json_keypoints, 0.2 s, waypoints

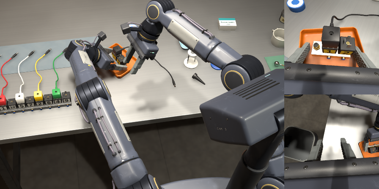R 505 187 250, -15 41 -90, 94 34 0, 42. L 737 220 24, 35 -68 -64, -89 -45 0, 102. Camera -344 279 1242, 59 -9 -80, -12 -99 3
{"right": {"points": [522.9, 137.9, 358.1, 475.4, 176.7, 250.4, 533.9, 198.0, 250.2]}, "left": {"points": [694.8, 302.1, 100.9, 682.2, 192.3, 23.9, 791.2, 247.9, 24.0]}}

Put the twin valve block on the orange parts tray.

{"right": {"points": [522.8, 137.9, 358.2, 475.4, 176.8, 250.4, 533.9, 198.0, 250.3]}, "left": {"points": [688.5, 314.6, 132.2, 675.8, 204.9, 55.1, 784.8, 260.5, 55.2]}}
